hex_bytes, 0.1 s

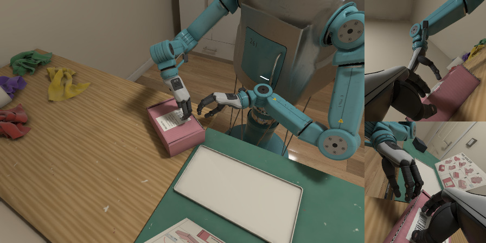R -33 571 561, 0 100 0, 42 0 -91, 44, tips 15 18 124, 21 77 125, 4 77 125. L 46 590 563, -74 66 -14, 65 75 12, 28, tips 15 -26 125, 21 -68 125, 4 -70 126. Base. Camera 664, -5 75 66, 100 6 0

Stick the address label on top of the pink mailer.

7E57227878008008006BD7FD7C07FF80184A8027FE8417FE7387A07637E48548576C780084D8018007BA8008007B480C800800800
